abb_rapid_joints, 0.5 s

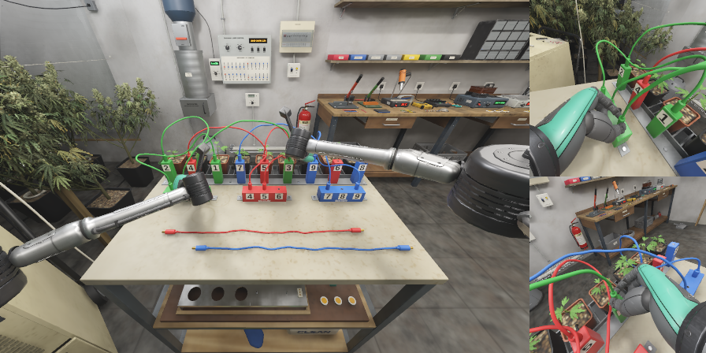R joints 99 25 -100 76 -141 66 -37, 732 -97 134, 61 37 -70, 50 -87 -3, 0, tips 16 37 125, 16 60 126, 7 45 62, -10 43 56, -22 41 51. L joints 70 44 -74 102 13 -90 151, 633 229 72, 72 -13 -68, -18 -98 -1, 2, tips 15 -35 124, 16 -58 125, 7 -45 63, -10 -42 56, -22 -42 51. Torso joints 243. Base. Head 0 28. Camera 146 0 452, 82 0 -58, 0 -100 0
T_ROB_R: MoveAbsJ [99.3,24.7,-99.6,75.7,-141.0,66.2,-36.5], vmax, fine, tool0;
T_ROB_R: g_MoveTo 0.4;
T_ROB_R: Set_thumb [15.7,37.3,124.6];
T_ROB_R: Set_index [15.8,60.3,126.0];
T_ROB_R: Set_middle [6.7,45.0,62.4];
T_ROB_R: Set_ring [-9.7,42.8,55.7];
T_ROB_R: Set_little [-22.0,41.4,50.8];
T_ROB_L: MoveAbsJ [69.6,44.4,-74.1,102.0,12.7,-90.3,150.5], vmax, fine, tool0;
T_ROB_L: g_MoveTo 1.8;
T_ROB_L: Set_thumb [15.0,-34.6,123.9];
T_ROB_L: Set_index [15.8,-57.9,125.5];
T_ROB_L: Set_middle [6.8,-45.0,62.7];
T_ROB_L: Set_ring [-10.0,-42.0,56.1];
T_ROB_L: Set_little [-21.9,-41.7,50.7];
Set_torso [242.9];
Set_base [0.0,0.0,0.0];
Set_head [-0.1,28.2];

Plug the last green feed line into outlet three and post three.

T_ROB_R: MoveAbsJ [99.1,24.4,-99.7,75.4,-140.9,66.1,-36.6], vmax, fine, tool0;
T_ROB_R: g_MoveTo 0.0;
T_ROB_R: Set_thumb [19.0,66.3,111.6];
T_ROB_R: Set_index [21.5,30.8,112.0];
T_ROB_R: Set_middle [6.7,44.5,62.8];
T_ROB_R: Set_ring [-9.9,42.1,56.2];
T_ROB_R: Set_little [-21.6,41.4,50.9];
T_ROB_L: MoveAbsJ [69.5,44.4,-74.1,101.8,12.7,-90.0,150.5], vmax, fine, tool0;
T_ROB_L: g_MoveTo 0.0;
T_ROB_L: Set_thumb [18.4,-58.8,113.9];
T_ROB_L: Set_index [20.8,-33.2,114.5];
T_ROB_L: Set_middle [6.8,-45.1,63.2];
T_ROB_L: Set_ring [-10.2,-42.1,56.0];
T_ROB_L: Set_little [-21.4,-41.3,50.8];
